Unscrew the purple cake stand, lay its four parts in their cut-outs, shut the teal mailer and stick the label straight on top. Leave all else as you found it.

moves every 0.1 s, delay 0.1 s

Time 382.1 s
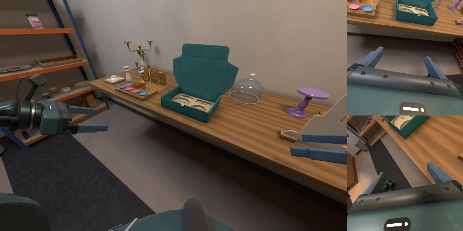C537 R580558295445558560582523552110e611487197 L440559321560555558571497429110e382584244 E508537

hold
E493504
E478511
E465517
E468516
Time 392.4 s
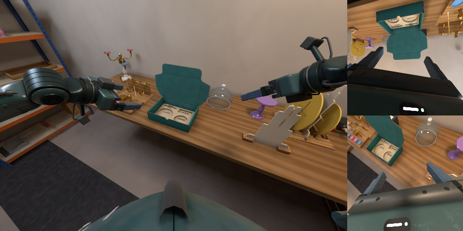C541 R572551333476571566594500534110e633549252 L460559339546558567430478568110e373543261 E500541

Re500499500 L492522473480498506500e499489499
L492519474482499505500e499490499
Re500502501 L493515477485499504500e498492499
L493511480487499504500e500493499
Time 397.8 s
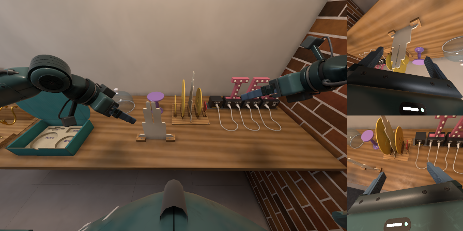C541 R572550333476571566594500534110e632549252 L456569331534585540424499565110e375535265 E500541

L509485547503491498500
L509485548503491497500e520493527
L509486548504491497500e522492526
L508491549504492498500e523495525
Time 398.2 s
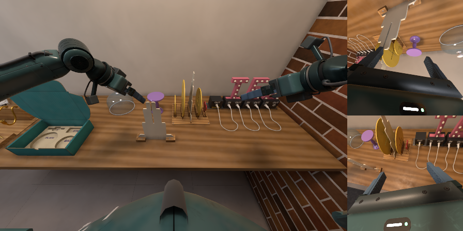C541 R572551333476571566594500534110e632549252 L460562352531582548416500555110e383533279 E500541

L507498549503494498500e524499524
L505508547
L503519545502501499500
L501529541502504499500
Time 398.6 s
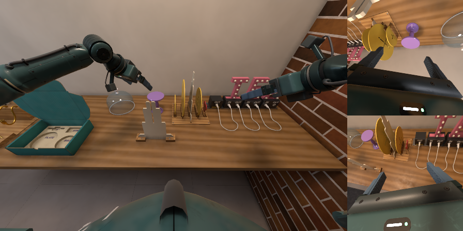C541 R572550333476571566594500534110e632549252 L462563373529580552413500549110e394531289 E500541

L500535536501505499500
L499538533501506500500
L499539531501507500500
L500540525501506500500
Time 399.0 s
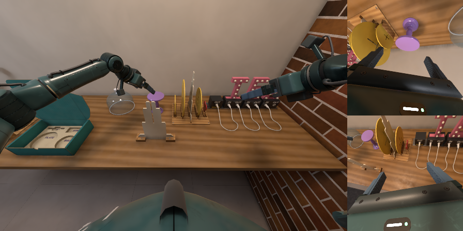C541 R572550333476571566594500534110e632549252 L462578389534579550417500556110e403539296 E500541

L502539518e518516508
L503532511501501500500
L502521505
L501511502
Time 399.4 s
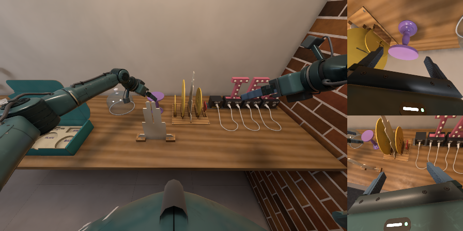C541 R572550333476571566594500534110e632549252 L463593396537579549420500560110e411547300 E500541

hold
hold
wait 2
L503505504500499500500
L507511508501498499500
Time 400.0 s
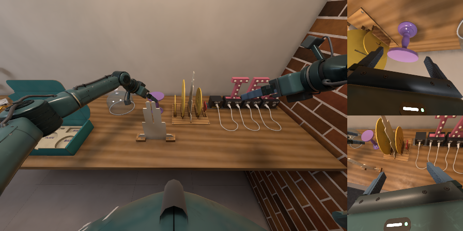C541 R572550333476571566594500534110e632549252 L464595396537579550420500559110e412548300 E500541

L509515509502498499500
L508514510502497499500
L508510510
L507506510
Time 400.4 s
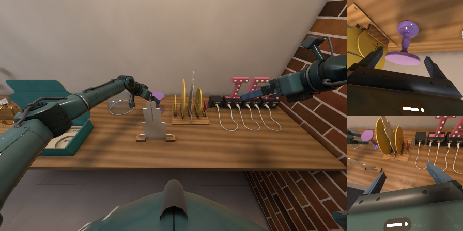C541 R572550333476571566594500534110e632549252 L467601400536577553418500557110e417552302 E500541

L506503509500499500500
L506501508
L506500508
L506500508
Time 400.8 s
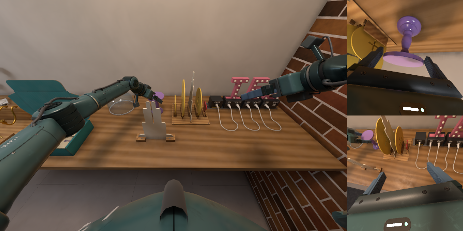C541 R572550333476571566594500534110e632549252 L470602404536577553417500556110e425552304 E500541

L505500509
L505500509
L505499508
L505500507
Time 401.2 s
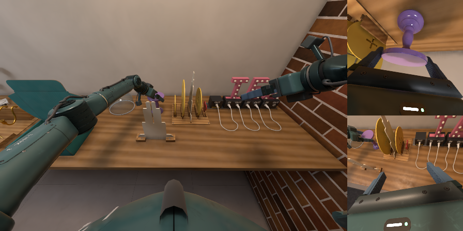C541 R572550333476571566594500534110e632549252 L472602408536577553417500556110e434552306 E500541

L503500504
hold
hold
L500500500500500500494
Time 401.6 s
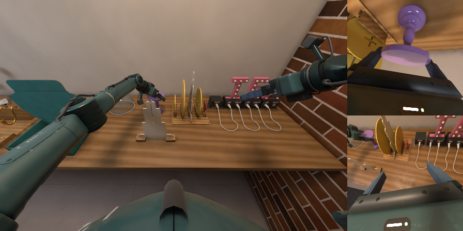C541 R572550333476571566594500534110e632549252 L474602409536577553417500556110e440551307 E500541

hold
L500500500500500500494
hold
hold
L500500500500500500504
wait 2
L500491500
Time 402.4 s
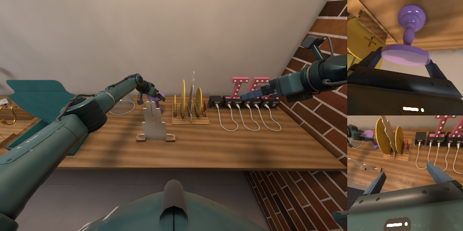C541 R572550333476571566594500534110e632549252 L473602409535577553417500556109e440551307 E500541

L499482500
L497474498
L495471494
L488465489e464483497
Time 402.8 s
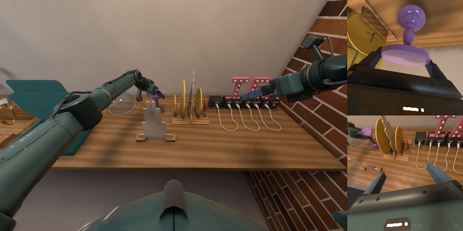C541 R572550333476571566594500534110e632549252 L473596409535577553417500556109e436548307 E500541

L482460485
L479456482
L479455481
L479453482
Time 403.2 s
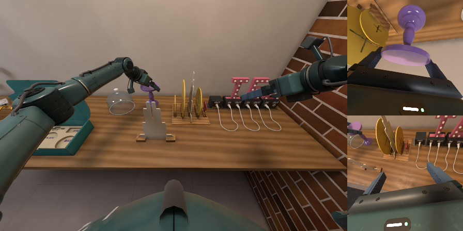C541 R572550333476571566594500534110e633549252 L466580403535577553417500555109e419541304 E500541

L479454482
L479453481e476479487
L479455480500501499500e477481485
L476462474501504500500e472486481
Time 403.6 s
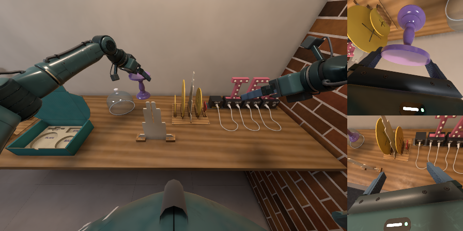C541 R572551333476571566594500534110e633549252 L457560395535577553417500555109e407533298 E500541

L475473466500507500500
L478485457500509500500
L483495451500510500500
L490500448500509500500
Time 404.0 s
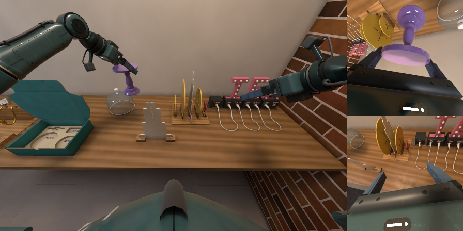C541 R572550333476571566594500534110e633549252 L447547380540577550422500562109e393530289 E500541

L497500446500507500500e469505465
L501500446500505500500e474501466
L501500446500505500500e477502466
L501501447499505500500e480505467
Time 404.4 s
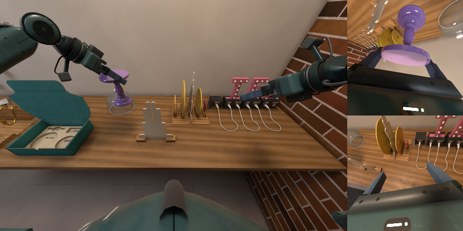C541 R572551333476571566594500534110e633549252 L444547357545576546429499570109e380532273 E500541

L501500452499505500500e483502468
L501500463
L501500475500502499500
L500500487
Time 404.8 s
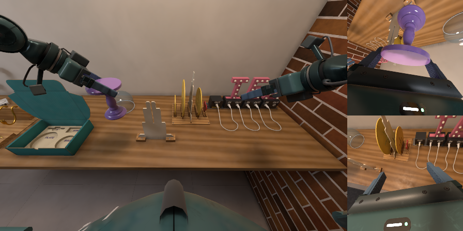C541 R572550333476571566594500534110e632549252 L444547337547577543433500574109e373532260 E500541

L500500496500501500500
hold
hold
hold
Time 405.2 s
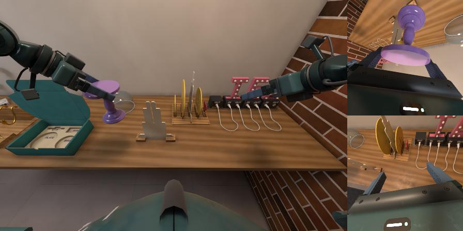C541 R572550333476571566594500534110e632549252 L445548333548577543434500575109e372533258 E500541

hold
B500502500
L500499500 B500506500
B500510500
B500513500
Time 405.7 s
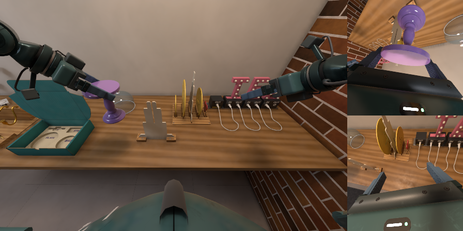C541 R572550333476571566594500534110e633549252 L445547333548577543434500575109e372533258 E500541

B500516500
B500520500
B500523500
B500526500
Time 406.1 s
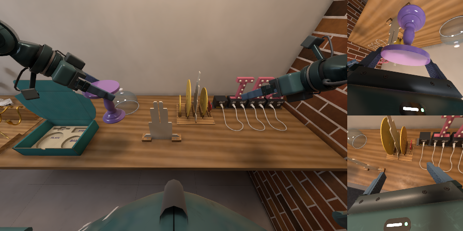C541 R572550333476571566594500534110e633549252 L445547334548577543434500575109e373533258 E500541

B500529500
B500531500
B500533500
B500535500
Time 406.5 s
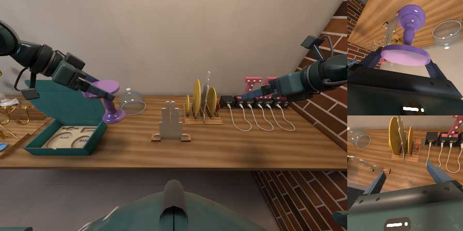C541 R572550333476571566594500534110e634549252 L445547334548577543434500575109e373533258 E500541

B500536500
B500537500
B500537500
B500538500
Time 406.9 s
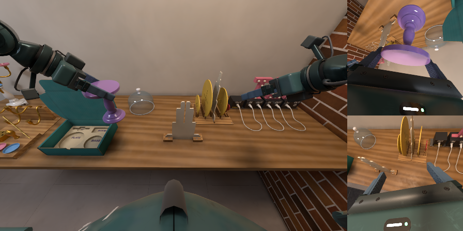C541 R572550333476571566594500534110e635549252 L445547334548577543434500575109e374533258 E500541

B500538500
B500537500
B500535500
B500534500
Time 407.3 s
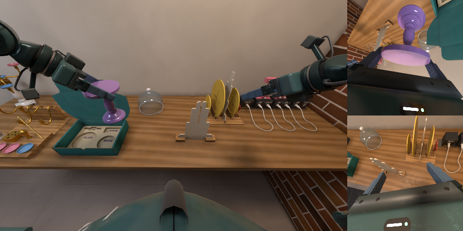C541 R572550333476571566594500534110e635549252 L445548334548577543434500575109e374533258 E500541

B500533500
B500531500
B500528500
B500525500
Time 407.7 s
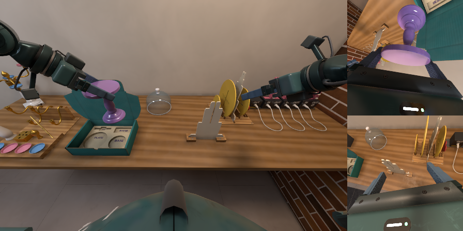C541 R572550333476571566594500534110e634549252 L445548334548577543434500575109e373533258 E500541

B500523499
B500520499
B500516500
B500512501
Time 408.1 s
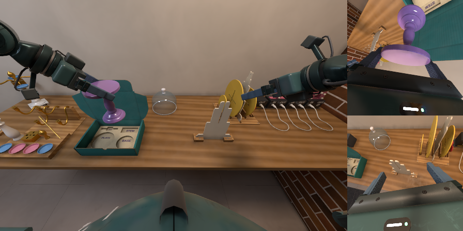C541 R572550333476571566594500534110e634549252 L445548334548577543434500575109e373533258 E500541

B500509500
hold
B500501500
B500501500
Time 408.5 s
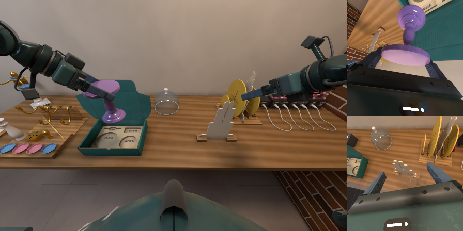C541 R572550333476571566594500534110e633549252 L445548334548576543434500575109e372533258 E500541

B500502500
B500503500
B500504500
B500505500
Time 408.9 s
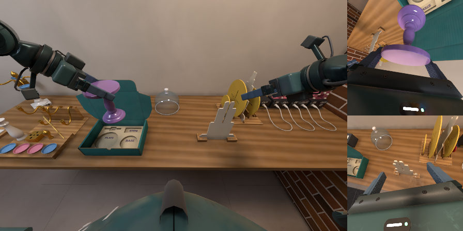C541 R572550333476571566594500534110e633549252 L445547334548577543434500575109e372533258 E500541

B500506500
B500507500
B500507500
B500508500
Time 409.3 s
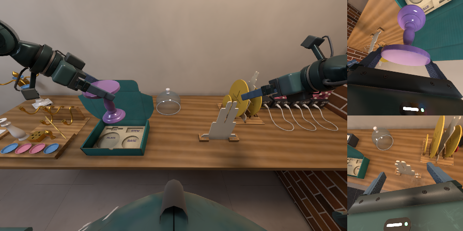C541 R572550333476571566594500534110e633549252 L445547334548577543434500575109e372533258 E500541

B500509500
B500509500
B500509500
B500510500
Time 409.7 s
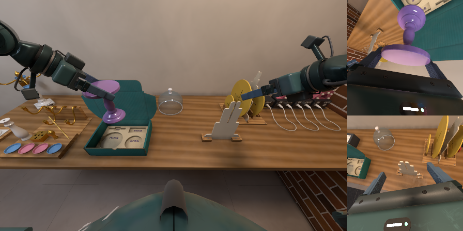C541 R572550333476571566594500534110e633549252 L445547334548577543434500575109e372533258 E500541

B500511500
B500511500
B500510500
B500510500
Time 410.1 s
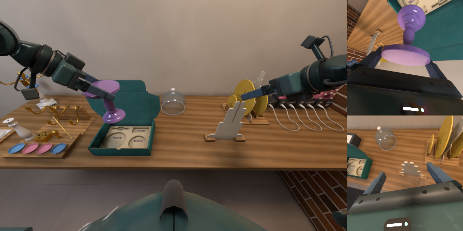C541 R572550333476571566594500534110e633549252 L445547334548577543434500575109e372533258 E500541

B500510500
B500510500
B500510500
B500510500
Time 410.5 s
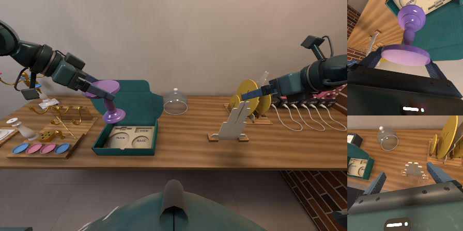C541 R572550333476571566594500534110e633549252 L445547334548577543434500575109e372533258 E500541

B500509500
B500508500
B500507500
B500507500
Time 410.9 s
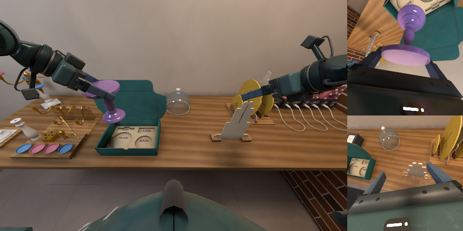C541 R572550333476571566594500534110e633549252 L445547334548577543434500575109e372533258 E500541

B500506500
B500505500
B500504500
B500503500
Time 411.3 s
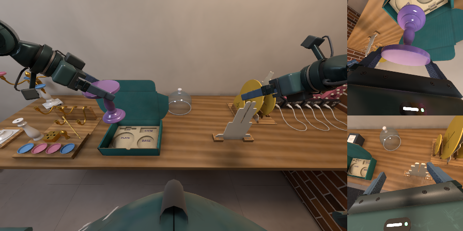C541 R572550333476571566594500534110e633549252 L445547334548577543434500575109e372533258 E500541

B500502500
hold
hold
B500501500
hold
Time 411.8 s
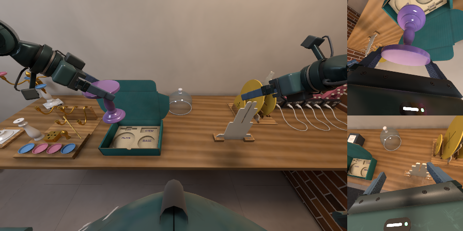C541 R572550333476571566594500534110e632549252 L445547334548577543434500575109e372533258 E500541

hold
B500501500
B500502500
B500503500
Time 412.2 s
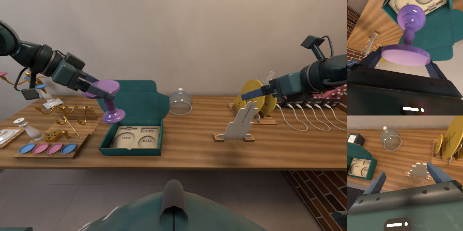C541 R572550333476571566594500534110e632549252 L445547334548577543434500575109e371533258 E500541

B500503500
B500503500
B500503500
B500503500
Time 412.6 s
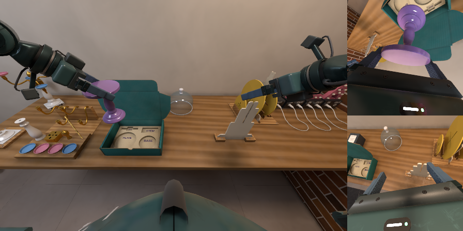C541 R572550333476571566594500534110e632549252 L445547334548577543434500575109e372533258 E500541

B500503500
B500504500
B500504500
B500504500
